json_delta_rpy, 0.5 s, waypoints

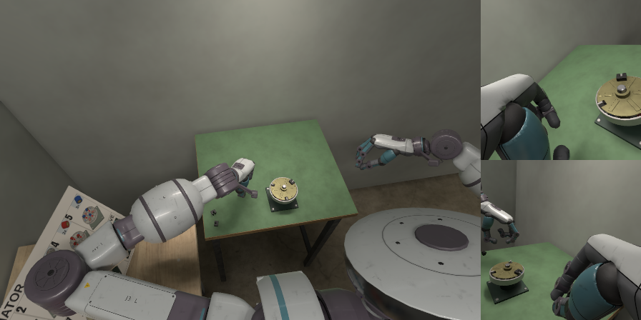R 564 -222 185, -8 50 -86, 75 60 28, 0, tips 20 51 152, 30 65 154, 5 64 154. L 582 190 109, 3 -11 -99, -90 43 -7, 17, tips 24 -32 134, 26 -84 135, 8 -54 93. Base. Camera 45 285 1029, 58 -8 -81, -13 -99 0

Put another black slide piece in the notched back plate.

{"right": {"position": {"x": 0.2, "y": -0.1, "z": -0.5}, "rotation": {"roll": -0.1, "pitch": 0.1, "yaw": 0.0}, "thumb": {"thumb_x": 0.9, "thumb_y": 2.0, "thumb_z": -0.2}, "index": {"index_x": -0.2, "index_y": -2.2, "index_z": 0.1}, "middle": {"middle_x": 0.5, "middle_y": -0.9, "middle_z": -0.6}}, "left": {"position": {"x": -36.8, "y": 114.9, "z": -50.2}, "rotation": {"roll": 12.6, "pitch": -3.9, "yaw": -32.5}, "thumb": {"thumb_x": 0.0, "thumb_y": 0.2, "thumb_z": 0.0}, "index": {"index_x": 0.0, "index_y": -0.1, "index_z": 0.0}, "middle": {"middle_x": 0.0, "middle_y": 0.0, "middle_z": 0.1}}, "base": {"forward": 0.0, "left": 0.1, "turn_left": 0.0}}
